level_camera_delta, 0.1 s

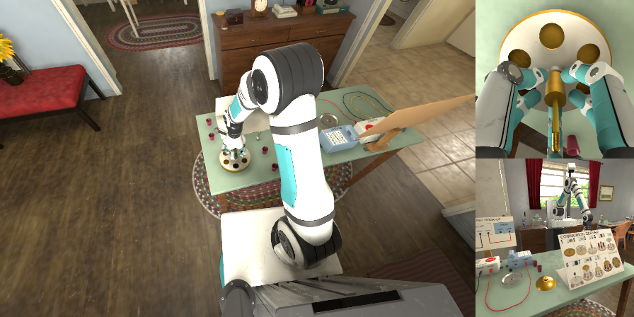R -13 763 510, 0 100 0, 99 0 12, 36, tips 0 -26 147, 25 -9 146, 16 21 147, -15 21 147, -25 -8 147. Base. Camera 837, 0 85 53, 100 0 0

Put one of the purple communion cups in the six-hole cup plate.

R500496500500500500503t500497500i502500500m501502500r498502500l498499500
